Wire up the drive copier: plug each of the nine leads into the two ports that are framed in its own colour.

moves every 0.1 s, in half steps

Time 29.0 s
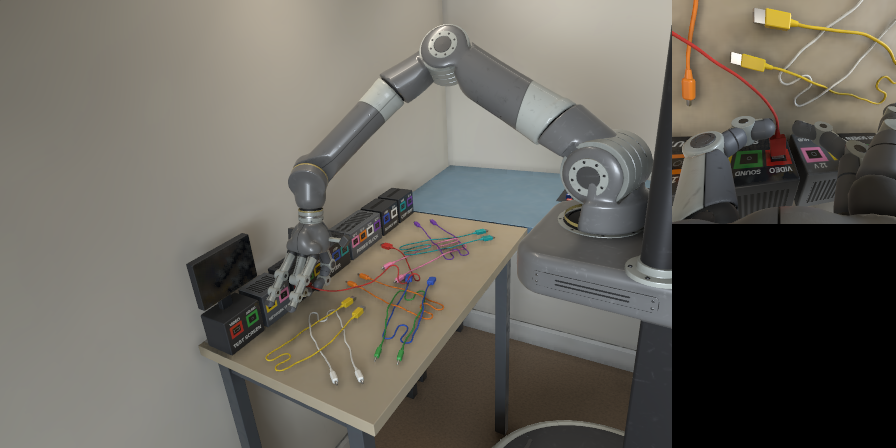C523 R465653505489598482449479417019t500477658i530625657m500520660r470625657e554530524

Rt500503500m500495500
Rt500503500m500495500
Rt500504500m500495500
Rt500504500m500495500
Rt500505500m500495500
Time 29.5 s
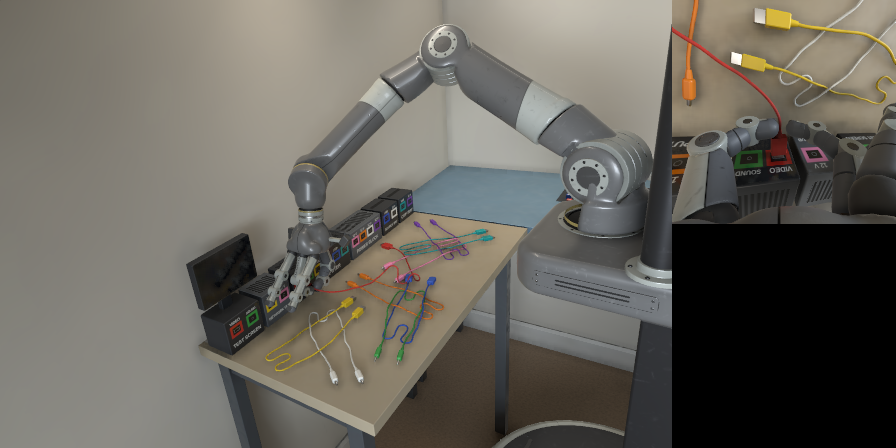C523 R465653505489598482449479417007t500482659i530625657m500512660r470625657e554530524

Rt500505499m500494499
Rt500505499m500494499
Rt500505499m500495500
Rt500505499m500495499
Rt500503498m500495498r500499501
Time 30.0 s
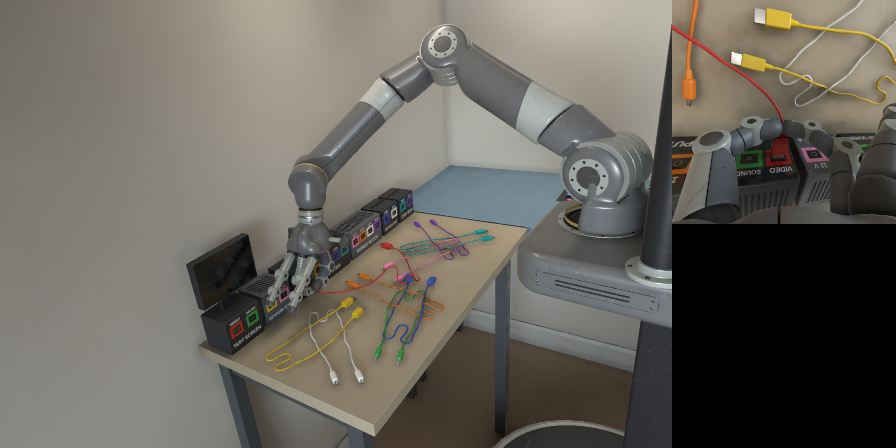C523 R465653505489598482449479417000t500486659i530625657m500507661r470625657e554530524

Rt500507495i500495504m500489493r500494505
Rt500508495i500493506m500487492r500493506
Rt500508495i500493506r500492506
Ri500492506r500492506
Ri500492506r500492506
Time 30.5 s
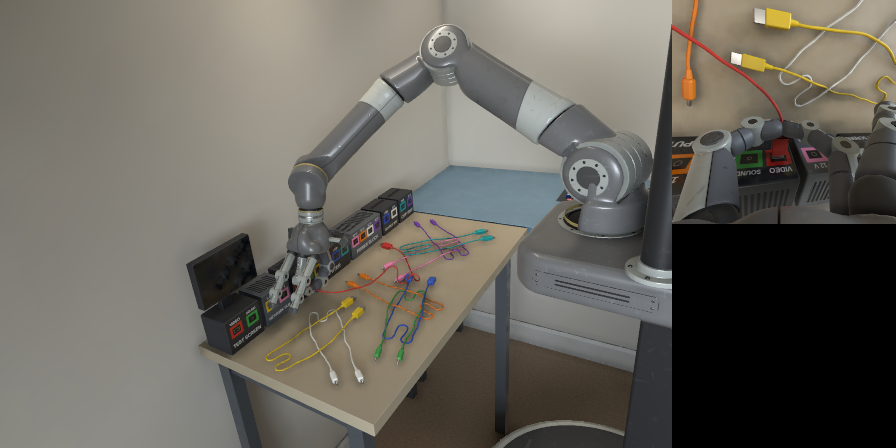C523 R465653505489598482449479417000t500487658i530617664m500505660r470616664e554530524

Ri500492506r500492505
Ri500492505r500492505
Ri500492505r500492505
Ri500493504r500492505
Ri500493504r500492505
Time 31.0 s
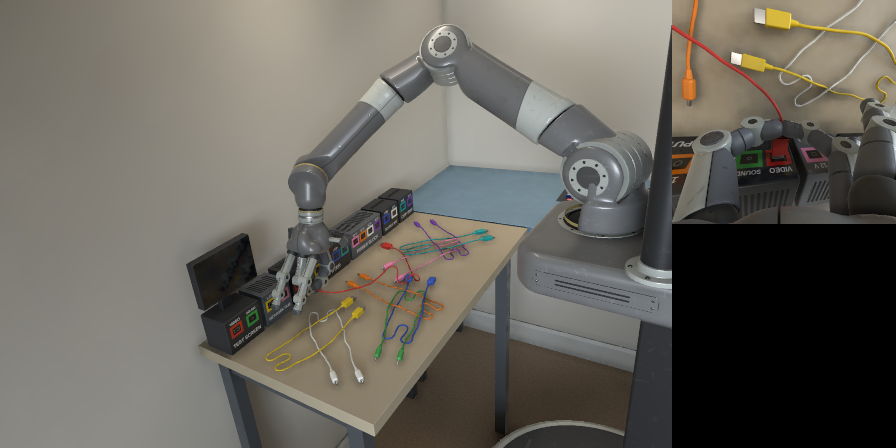C523 R465653505489598482449479417000t500487658i530605672m500505660r470603672e554530524

Rr500494503
Ri500496502
Ri500497501
Ri500497501r500498501
Ri500497501r500497501
Ri500497501
R496498499
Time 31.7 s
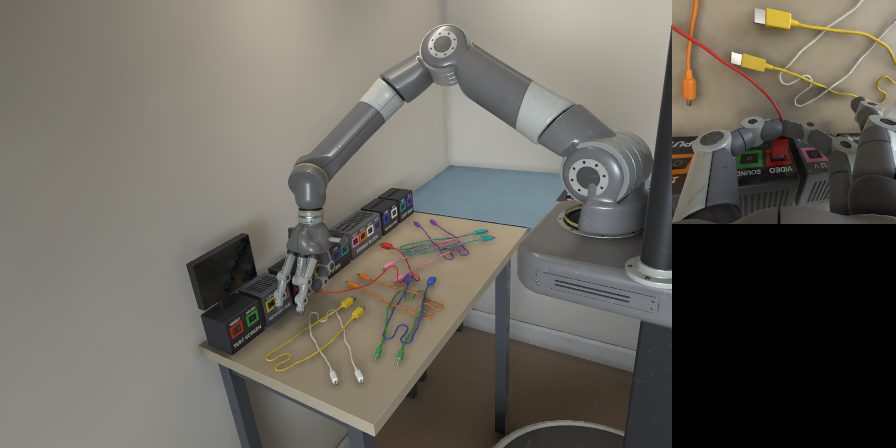C523 R465653505489598482449479417000t500487658i530595676m500505660r470594677e554530524

R493498499
R490498502t500508495
R489500507t500510494m500486491
R488500508t500511493m500484489
R485498509t500512492m500482487
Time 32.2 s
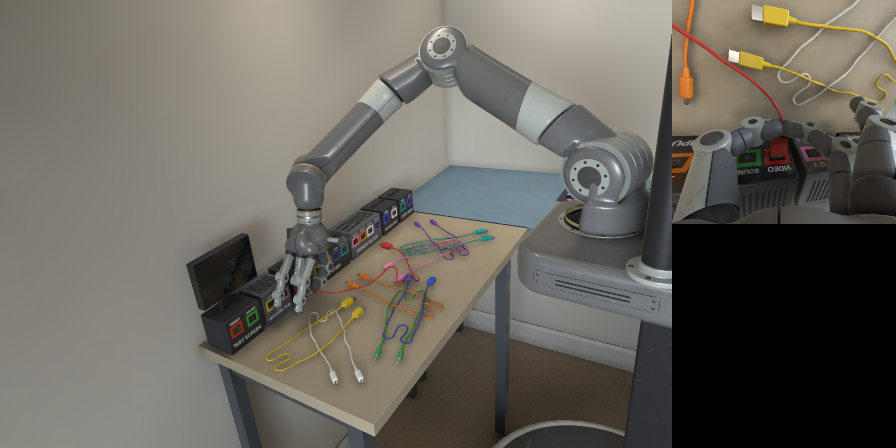C523 R464653505489598482448479417000t500487658i530594676m500505660r470594677e553531524

Rt500514492m500480486
R487498507t500515491m500478484
R485496509
R487496510
hold
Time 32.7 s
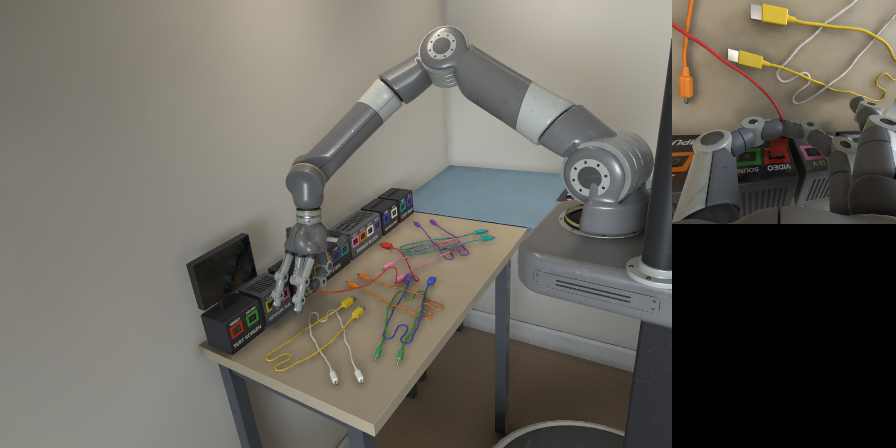C523 R464653505489598482448479417000t500488658i530594676m500505659r470594677e553531524

R487500513
R487502513
R489502507
R489500504
R487498503
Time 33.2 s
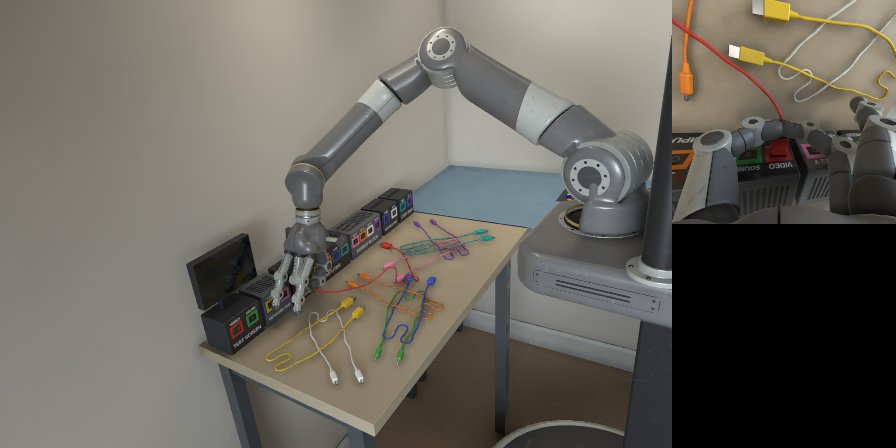C523 R463653506489598482448479417000t500488658i530594676m500505659r470594677e553532524

R488498506
R489498507
hold
hold
R488500506
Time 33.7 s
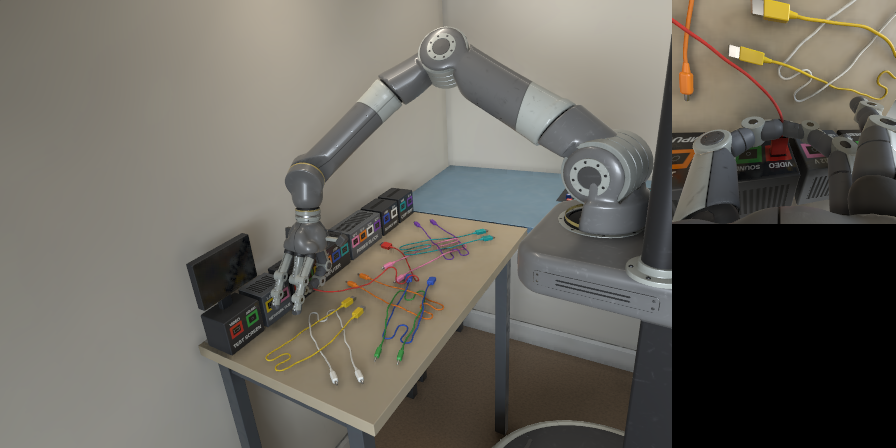C523 R463653506489598482448479417000t500488658i530594676m500505659r470594677e553532524

hold
hold
R495500503r500501500
R500498500t500508494i500508496m500487490r500508496
Rt500495499i500520489m500506498r500517491
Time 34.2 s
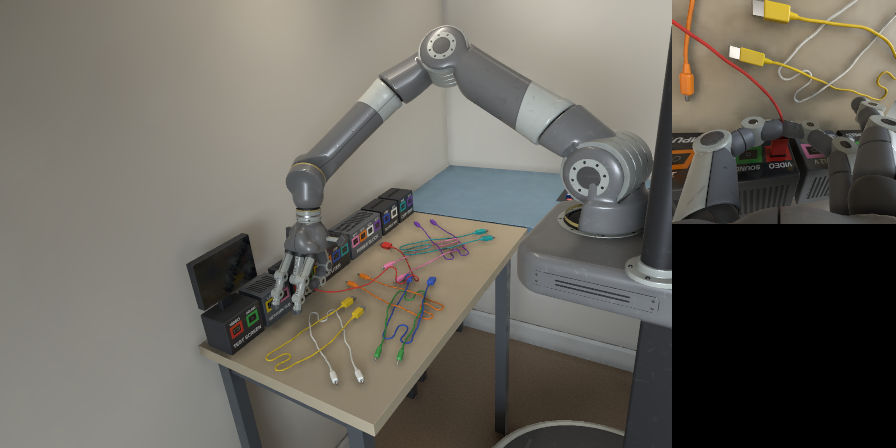C523 R463653506489598482448479417000t500487657i530599674m500505659r470599674e553531524

R499496502t500486502i500522487m500519501r500522486
R500486500t500484503i500519487m500522502r500520486
R504476501t500485503i500513490r500515489
R514474508t500492499m500506500
R524478522501500498500t500498499m500501500e525486507
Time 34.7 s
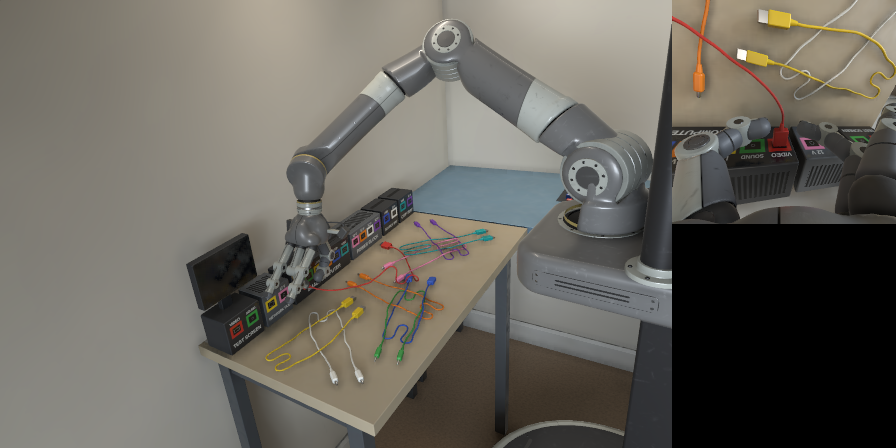C523 R465648508489598483449479417032t500471658i530625657m500526660r470624657e556528524

R537490540503502497500t500501499e530488514
R546498558504502498500
R558502575505502497500
R566504587507502495500
R574504593507502495500
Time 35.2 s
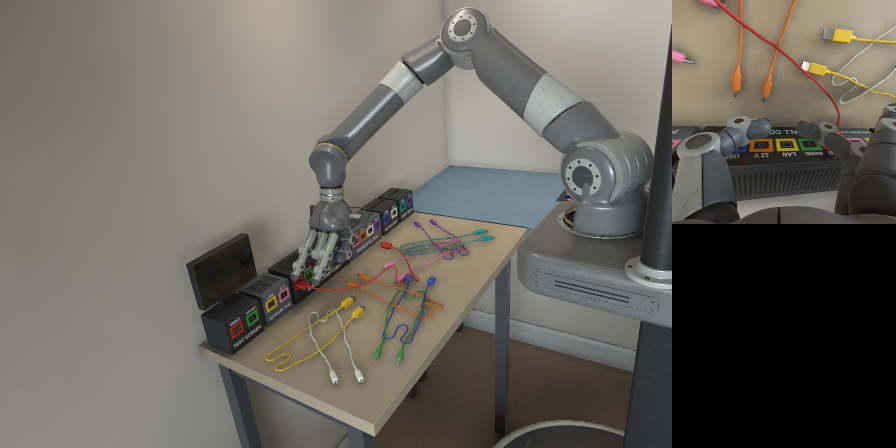C523 R481648527491599488447485417031t500472658i530625657m500526660r470625657e566524528

R574504596507504495500
R574504596507504495500
R574502596507502495500
R574502596507502495500e543498520
R574504593508504493500e541502520
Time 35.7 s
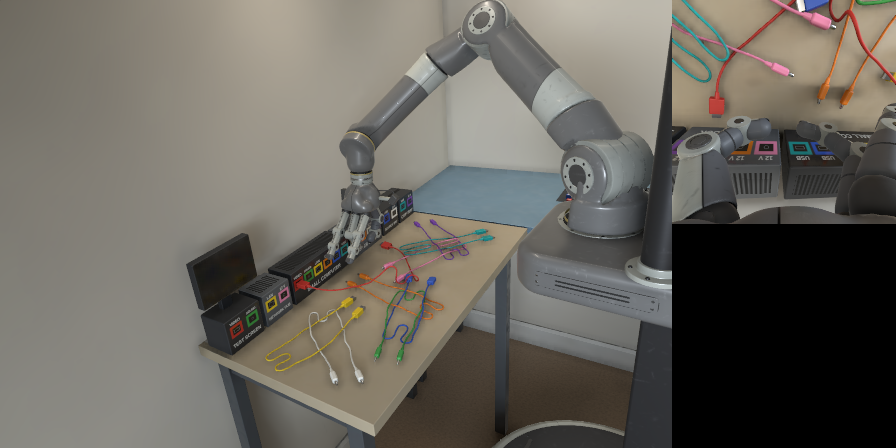C523 R502649554495600494444492418031t500472658i530625657m500526660r470625657e580521533

R567504585507504495500e533502516
R558504575505502497500
R548508562504502495500
R536518547504502495500
R520526529
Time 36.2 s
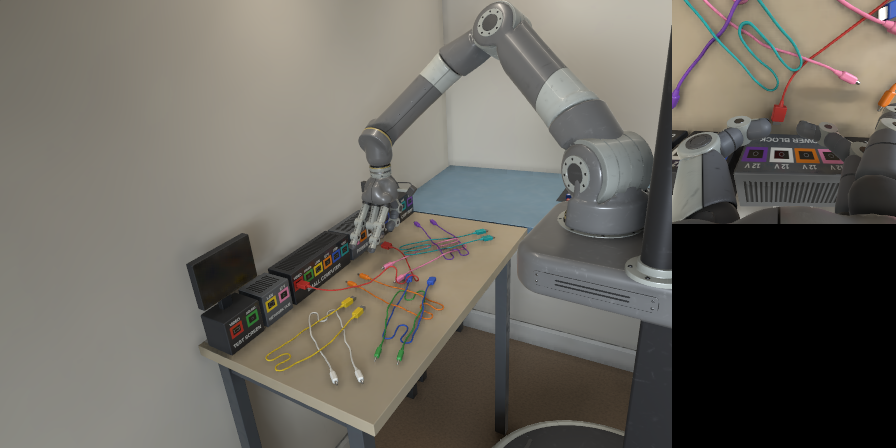C523 R516652572499600498442497419031t500472658i530625657m500526660r470625657e587523537

R508528512
R503518503
R500506500
hold
hold
hold
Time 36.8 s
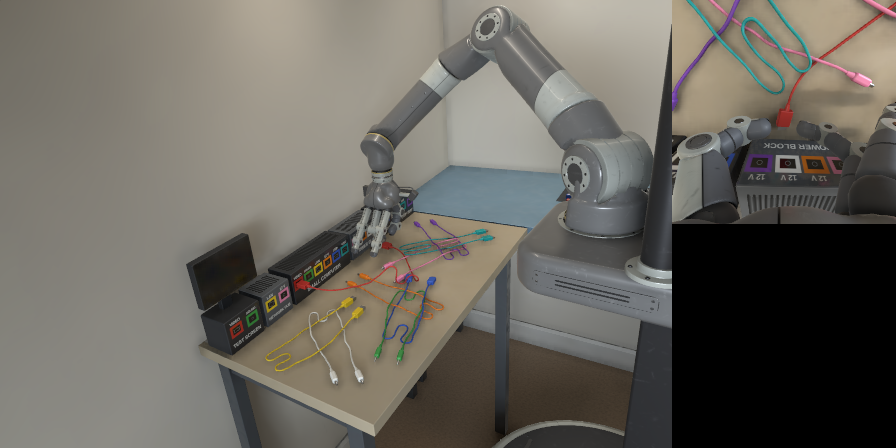C523 R516655573499600498442498419031t500472658i530625657m500526660r470625657e586525539

R497500495501502498500t500505500m500495500
R495502491504504498500
R493504489504506498500m500495500
R493502489501506498500t500500499m500497499
R493502489501504498500t500505497i500497502m500490495r500496503
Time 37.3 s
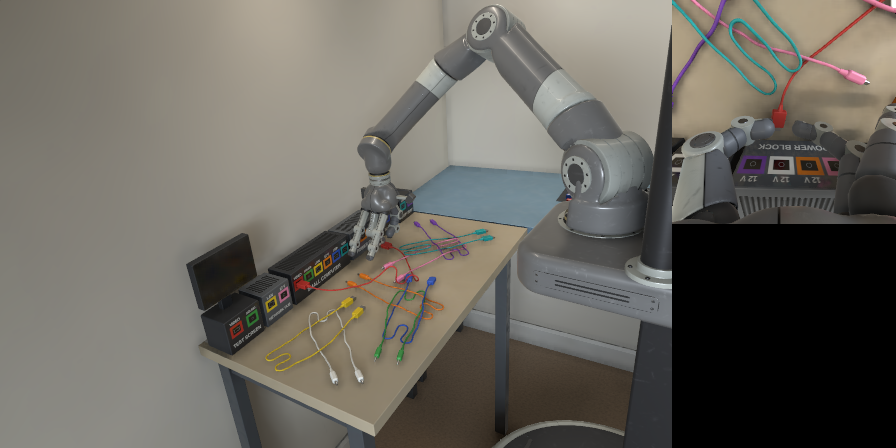C523 R515656570500600500439500421020t500476658i530625657m500520660r470625657e584524537

R495502491501504498500t500500499i500499500m500497499r500499500
R495502491501504498500t500505498i500498502m500492497r500496503
R495502491501504498500t500500502i500503498m500505503r500503498
hold
R498500499
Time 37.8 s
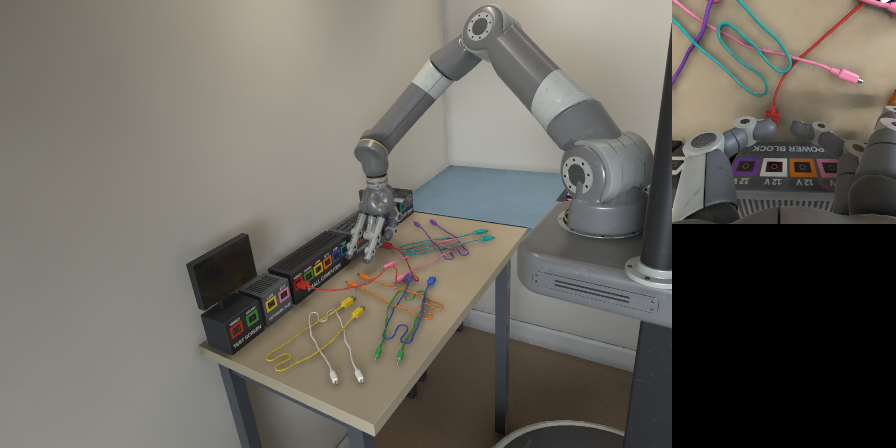C523 R513656568502600501436502423017t500478658i530624657m500519660r470625657e581524536

R500500500t500499500
hold
R500502500
R500510500
R500518500
R500520500
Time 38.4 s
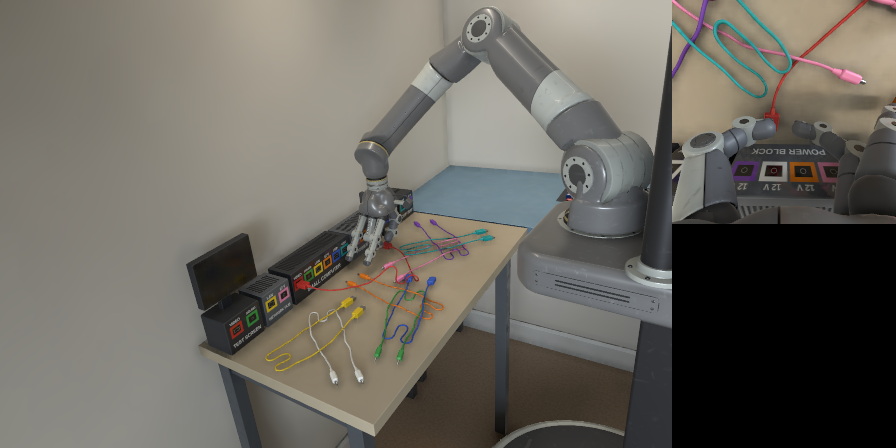C523 R513659568502600501436502423019t500478658i530624657m500520660r470625657e580525537

R500518500
R503512503
R505506507
R508504509
R510506510
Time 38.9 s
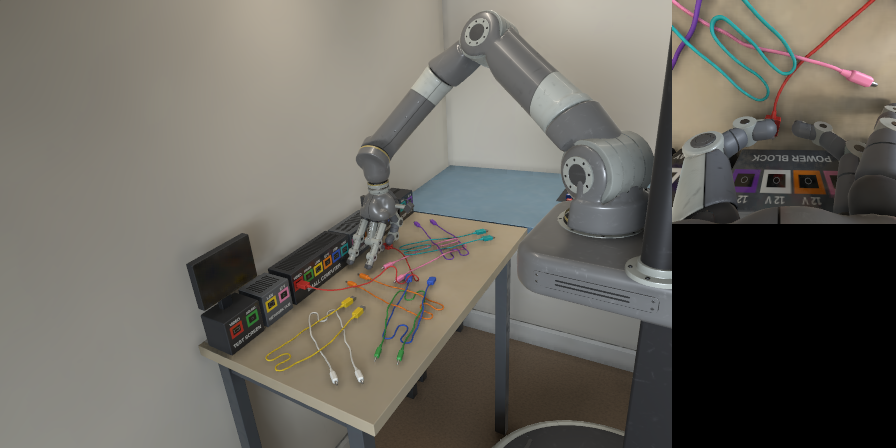C523 R514661570502600502436502423018t500479657i530624657m500520660r470625657e580526538

R510506510t500498502
R510506510
R510508510t500497503
R507510508500500500500
R506512505t500496504
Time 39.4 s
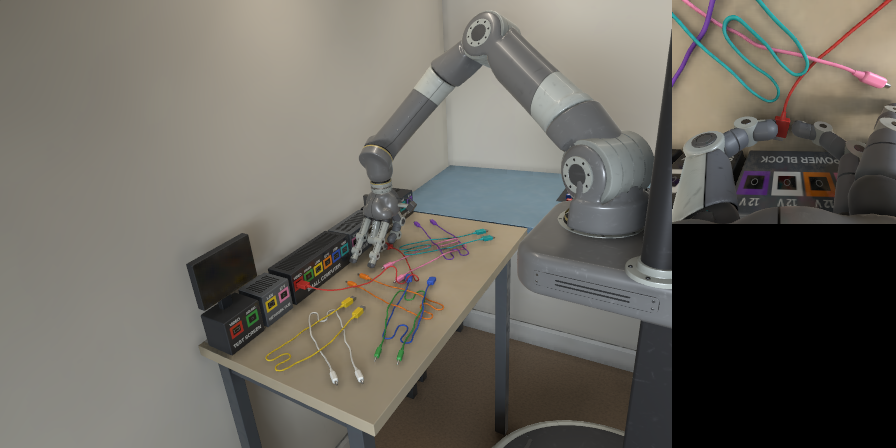C523 R516662572502600502436502423017t500480655i530624657m500520660r470625657e581527538

R505514504t500495505
R505514504t500494506
R503516503t500493507
R503518503t500492507
R503518503t500490508
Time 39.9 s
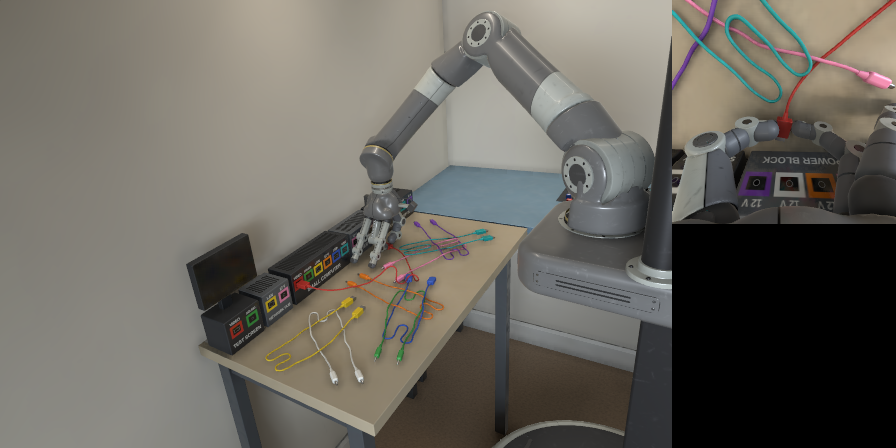C523 R516662572501600502436503423015t500482654i530624657m500520660r470625657e581527539

hold
R503518503t500489509
Rt500488510
Rt500487510
Rt500486511
Rt500485511
Rt500484511
Rt500484511
Rt500483512
R506522505t500482512
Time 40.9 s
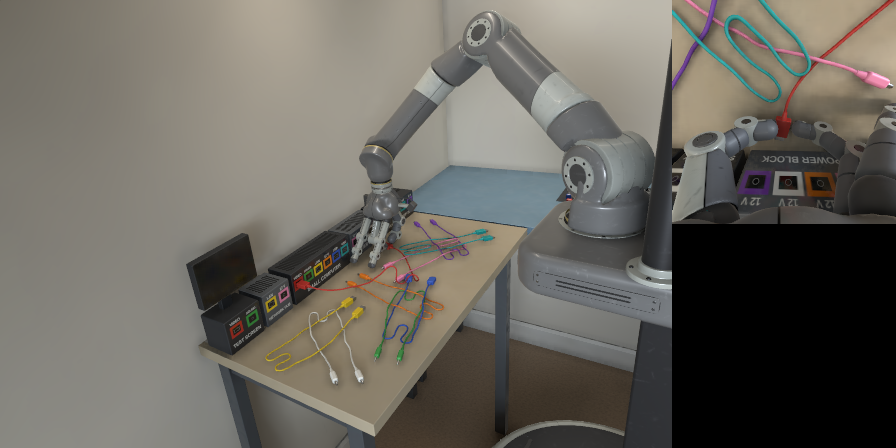C523 R516662572502600503436503423016t500480656i530624657m500520660r470625657e581527538

R507522508t500482512
R510522510t500481512
R510524510
R506524505t500489507
R502514504t500498502
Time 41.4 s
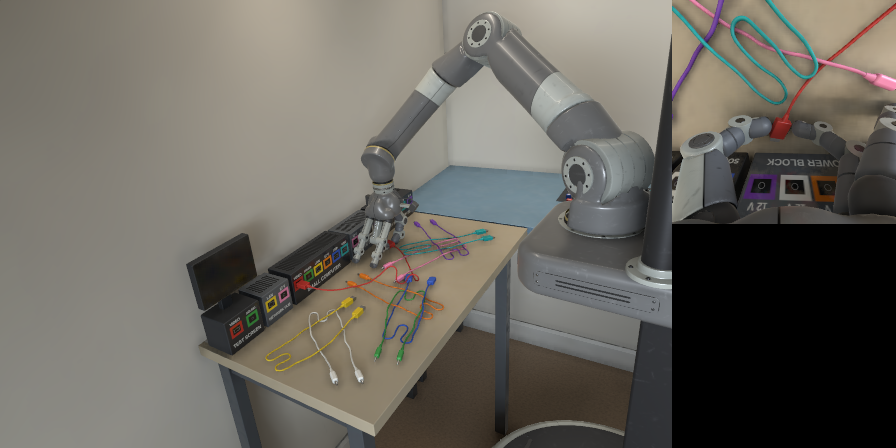C523 R518663573502600503436503423025t500472662i530624658m500520660r470625657e582527539

R503514505t500499501
Rt500500501
Rt500499499m500498499
Rt500505496i500498502m500492496r500497502
Rt500509495i500494505m500486493r500493506
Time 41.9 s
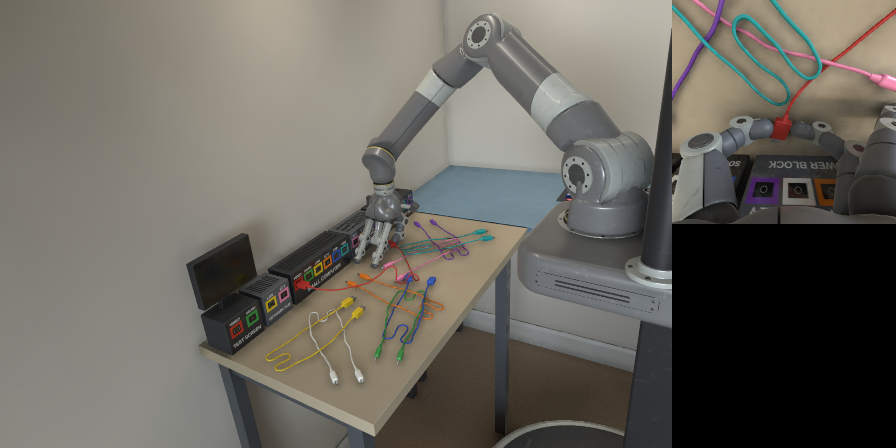C523 R518664574502600502436502423018t500475658i530624658m500517658r470623658e582528539

Rt500510495i500490508m500486493r500490508
R502506501t500508497m500490496r500489509
Rt500506498m500493498r500489508
Rt500504499i500492506m500495499r500489508
hold
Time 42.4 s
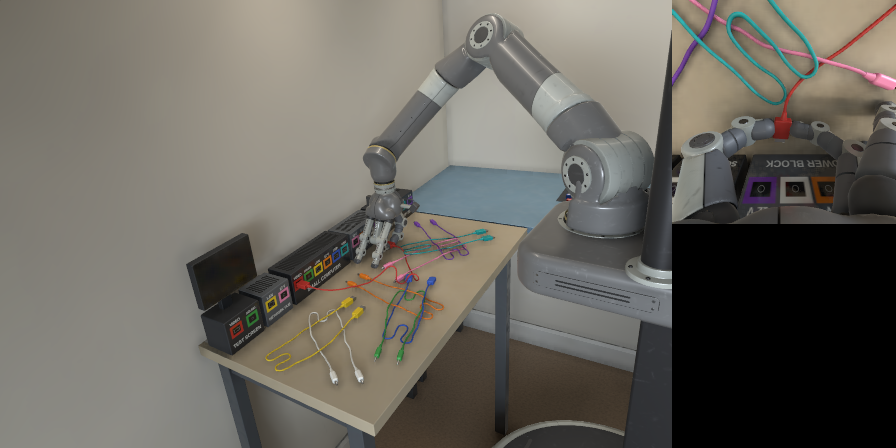C523 R517663573499600500437499423016t500477658i530618663m500517659r470617664e583528540

R505508504505502494500i500492506r500491507
Ri500492506m500494497
hold
hold
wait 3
Rt500506497m500491495r500493505
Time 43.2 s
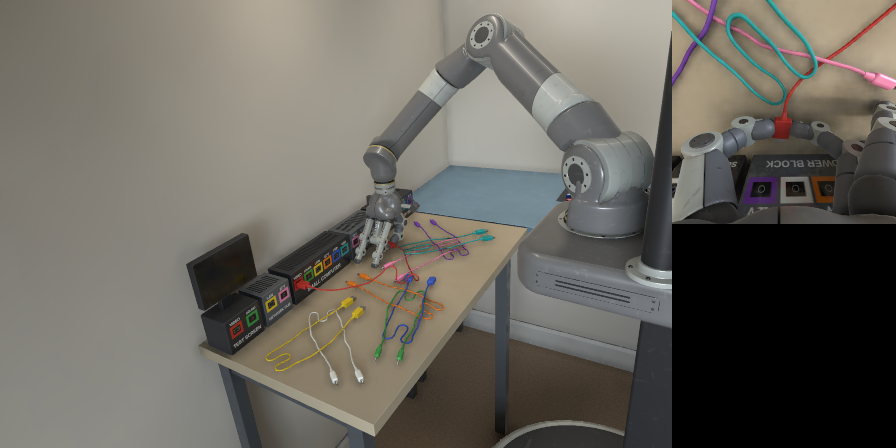C523 R517663573499600499436499423017t500477658i530617663m500517659r470617664e584529541

Rt500512494m500481489r500494504
Rt500519489m500472481
Rm500472481r500493505
Rt500520489m500470480r500493505
R506504505i500492506
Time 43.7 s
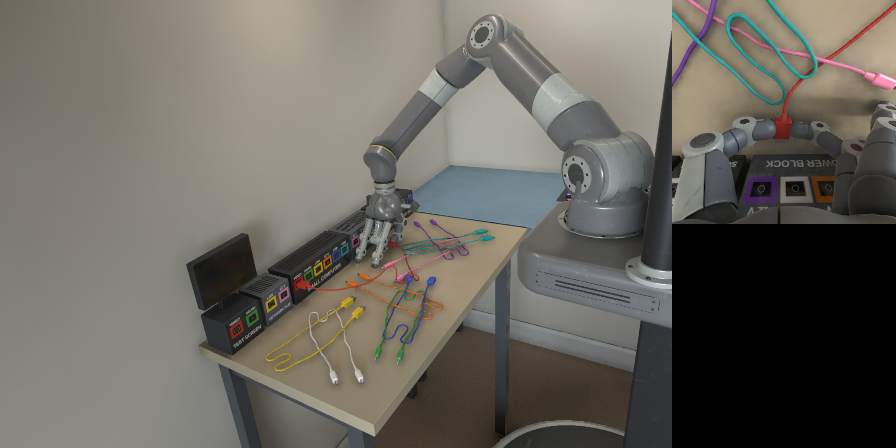C523 R517663573499600499436499423014t500478657i530617664m500516658r470616664e584529541

R506492505r500492506
R503476503i500492506
R493462492i500493504
R482450478
R470450463501500498500e494472475
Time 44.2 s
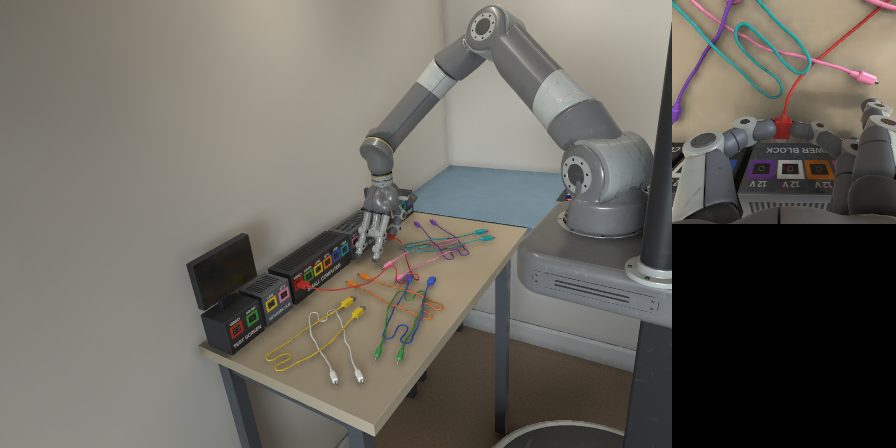C523 R516655572501600502436502423014t500479657i530606671m500516659r470607671e583523536

R462454449500498500500t500519490i500494503
R455454441i500492504
R451450437
R449450433497498500500i500494503
R450450434
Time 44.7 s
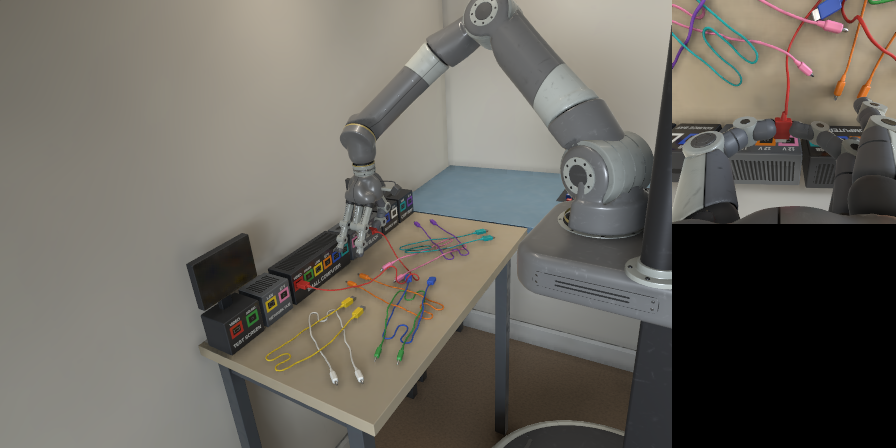C523 R504642555501600501437501422014t500479657i530598675m500516659r470606671e579515527

R450450434
R450452431499498502500
R447458429
R445466425
R441486417497498500500e465504482
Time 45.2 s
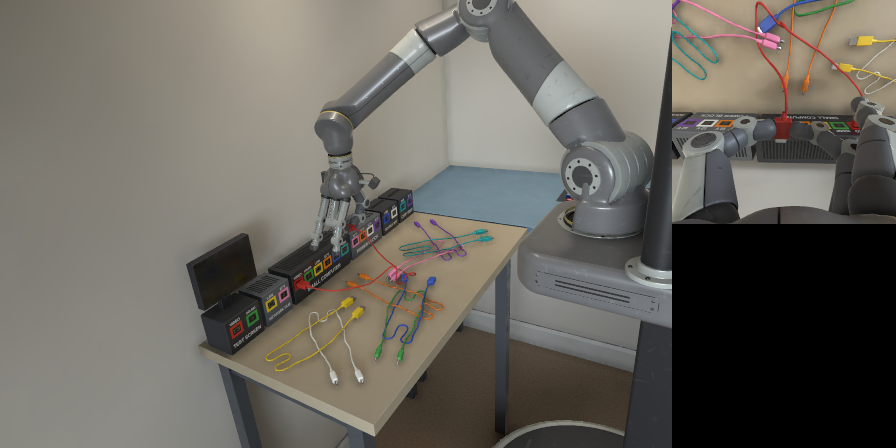C523 R489629535500600501438500422014t500479657i530596676m500516659r470606671e573510518

R439506410e457514486
R439520407499498502500e450520483
R437524403499496502500
R438526401
R440526403497498503500
